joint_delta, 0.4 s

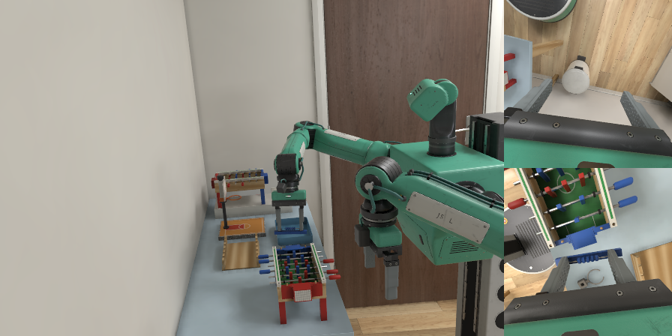R joints 106 45 -98 119 -78 75 -5, 497 -128 945, 5 20 -98, 98 -21 1, 61. L joints 157 80 -129 120 113 -109 40, 395 435 1072, 0 0 -100, 0 100 0, 110. Torso joints 521. Base. Camera 665 1195 1550, -4 -96 -28, -99 7 -9

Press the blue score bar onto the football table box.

R475450505483493492450488 L501500500501500500501500 B500500500
